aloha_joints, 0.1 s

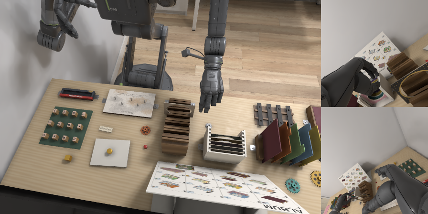R joints 79 4 -22 124 43 -111 119, 426 27 402, 21 93 -32, 93 -29 -22, 96, tips 15 -12 123, 21 106 124, 4 106 125, -13 107 122, -28 104 102. L joints -16 143 -20 105 136 19 6, 548 477 182, 46 6 -89, -88 -7 -46, 13, tips 15 -33 124, 24 -61 125, 6 -62 126, -10 -40 66, -22 -39 60. Torso joints 246. Base. Camera 947 431 860, -47 -14 -87, -23 97 -3
[-0.273, 2.496, -0.355, 1.835, 2.369, 0.337, 0.107, 0.14, 0.015, -0.033, 0.124, 0.024, -0.061, 0.125, 0.006, -0.062, 0.126, -0.010, -0.040, 0.066, -0.022, -0.039, 0.060, 1.375, 0.076, -0.392, 2.161, 0.758, -1.933, 2.081, 1.00, 0.015, -0.012, 0.123, 0.021, 0.106, 0.124, 0.004, 0.106, 0.125, -0.013, 0.107, 0.122, -0.028, 0.104, 0.102, 0.246, 0.000, 0.000, 0.000]

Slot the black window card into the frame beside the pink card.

[-0.248, 2.570, -0.327, 1.988, 2.627, 0.407, -0.078, 0.15, 0.015, -0.033, 0.124, 0.024, -0.061, 0.125, 0.006, -0.062, 0.126, -0.010, -0.040, 0.067, -0.022, -0.039, 0.060, 1.375, 0.075, -0.396, 2.158, 0.755, -1.931, 2.080, 1.00, 0.015, -0.012, 0.123, 0.021, 0.106, 0.124, 0.004, 0.106, 0.125, -0.013, 0.107, 0.122, -0.028, 0.104, 0.102, 0.246, 0.000, 0.000, 0.000]
